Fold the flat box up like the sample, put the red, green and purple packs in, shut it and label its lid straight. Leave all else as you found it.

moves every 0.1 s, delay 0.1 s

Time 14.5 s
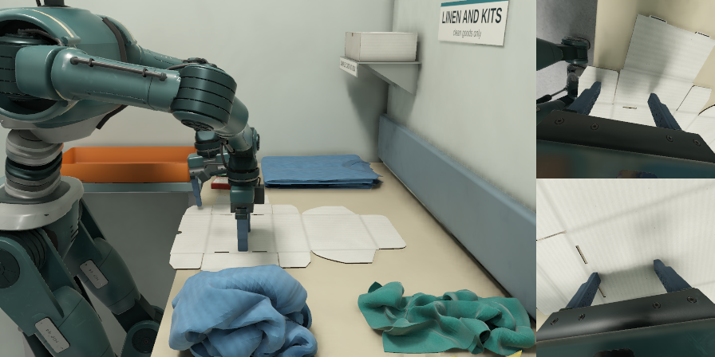C517 R486611511501600500502500600094e476524444 L466607561513599500599487504087e448534632

L481504471500500491500
L496510481500500490500
L504510491501499489500
L507506498501500488500
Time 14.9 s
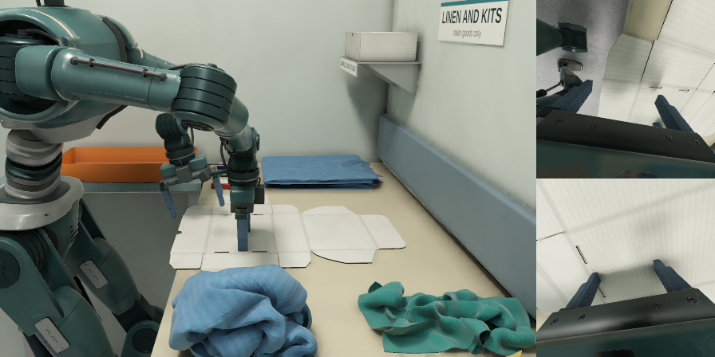C517 R486611511501600500502500600094e476524444 L458608548527596501596473504110e455542621

L510502500500500491500
L511499501500500495500
L509491501
L505484501500500500500
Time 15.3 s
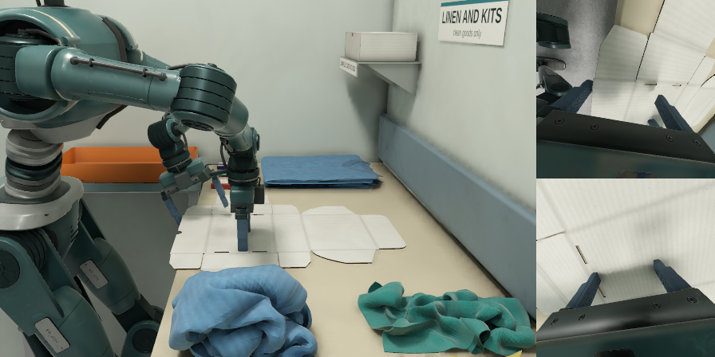C517 R486611511501600500502500600094e476524444 L461610548539592502592461504110e456544619

R495510499 L506480500500500502500
L507480500500500504488
L510479500499500505500
L515480500499500505479
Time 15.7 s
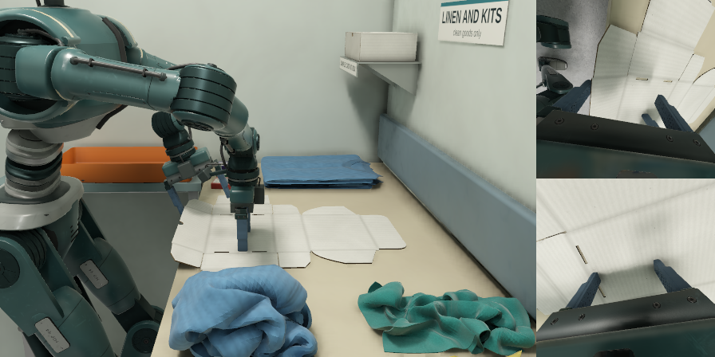C517 R486611511501600500502500600094e476524444 L462603548536593502593464504105e457540620

L520483500500500504500
L524487500500499502480
L524494501
L522500501500500500481e501493501
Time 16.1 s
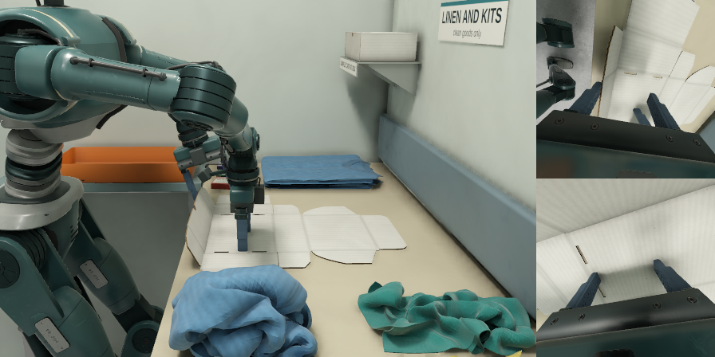C517 R486611511501600500502500600094e476524444 L469596548530596501595470504076e458534621

L520505501e501496500
L517509501500500499482e500500500
L512510501e500502500
L509509501500499499486
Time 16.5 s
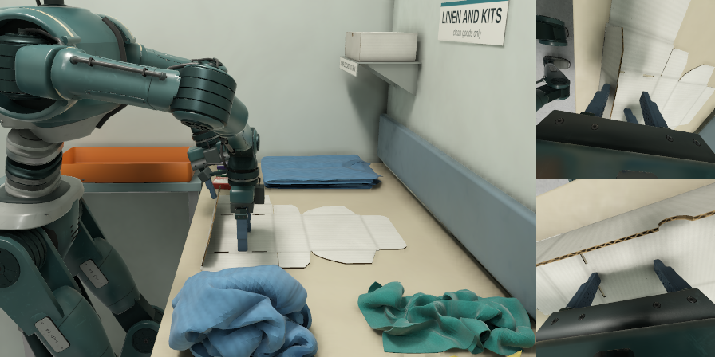C517 R486611511501600500502500600094e476524444 L476597548529596501596471504048e458533622

L505506500
L503502500500500500500
L502501500
hold
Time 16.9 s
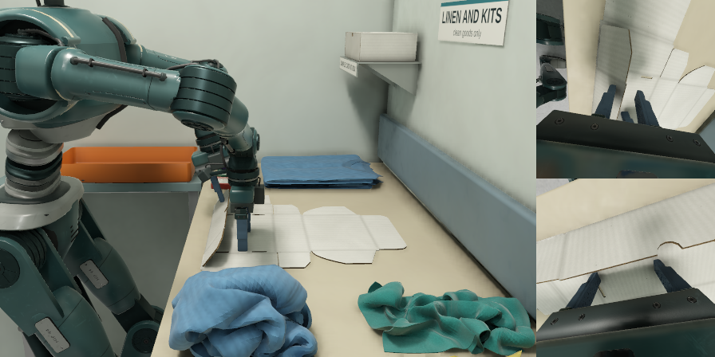C517 R486611511501600500502500600094e476524444 L478599548529596501595471504034e458533621

hold
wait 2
L500500500
L489494500
L476487499
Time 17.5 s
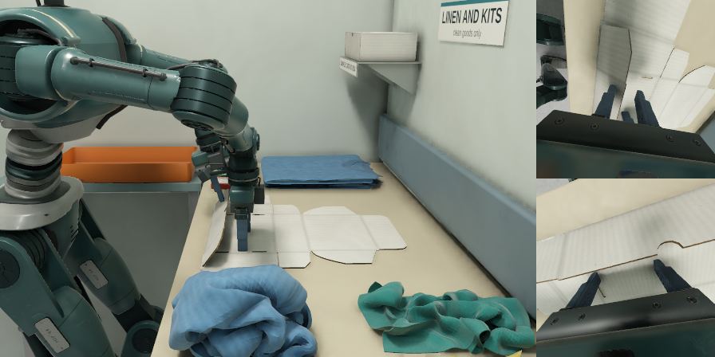C517 R486611511501600500502500600094e476524444 L477599548529596501595471504034e458533621

L470484499
L471485500499498500466
L475491506495487504500
L481498511491475509500
